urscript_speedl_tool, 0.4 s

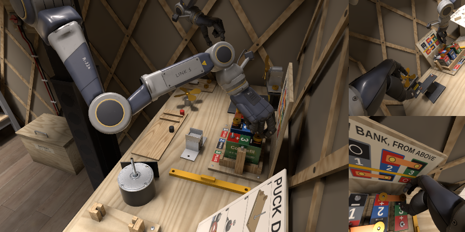R 216 419 518, 13 98 12, 68 0 -73, 30, tips 15 24 124, 24 69 125, 6 70 125, -9 40 66, -21 39 60. L 167 313 980, 36 85 -37, -59 52 61, 31, tips 15 -15 125, 15 -78 125, 6 -43 74, -10 -41 66, -22 -39 59. Base. Camera 574, -3 57 82, 100 5 0

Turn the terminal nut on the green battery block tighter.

speedl(in_tool([-0.001, 0.013, 0.012, -0.02, 0.05, 0.07]), a=5) # right
rq_move(175) # right
set_thumb([0.000, 0.000, 0.000]) # right
set_index([0.000, 0.000, 0.000]) # right
set_middle([0.000, 0.000, 0.000]) # right
set_ring([0.000, 0.000, 0.000]) # right
set_little([0.000, 0.000, 0.000]) # right
speedl(in_tool([0.000, 0.000, 0.000, 0.00, 0.00, 0.00]), a=5) # left
rq_move(174) # left
set_thumb([0.000, 0.000, 0.000]) # left
set_index([0.000, 0.000, 0.000]) # left
set_middle([0.000, 0.000, 0.000]) # left
set_ring([0.000, 0.000, 0.000]) # left
set_little([0.000, 0.000, 0.000]) # left
set_base([0.000, 0.000, 0.000])
